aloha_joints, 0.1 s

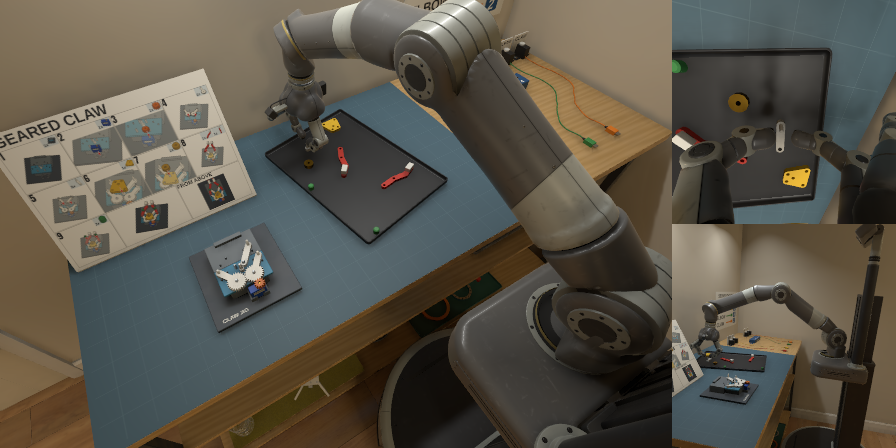R joints -18 50 -14 65 -8 73 -24, 761 128 835, 7 2 -100, 99 13 7, 18, tips 0 -22 158, 30 124 157, 0 19 160, -30 125 157. Torso joints 627. Base. Camera 53 415 1474, 53 -27 -80, -50 -87 -4
[-0.310, 0.867, -0.240, 1.140, -0.144, 1.277, -0.424, 0.12, 0.000, -0.022, 0.158, 0.030, 0.124, 0.157, 0.000, 0.019, 0.160, -0.030, 0.125, 0.157, 0.627, 0.000, 0.000, 0.000]

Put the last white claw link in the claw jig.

[-0.308, 0.879, -0.234, 1.161, -0.129, 1.236, -0.413, 0.07, 0.000, -0.017, 0.158, 0.030, 0.124, 0.157, 0.000, 0.015, 0.160, -0.030, 0.125, 0.156, 0.627, 0.000, 0.000, 0.000]
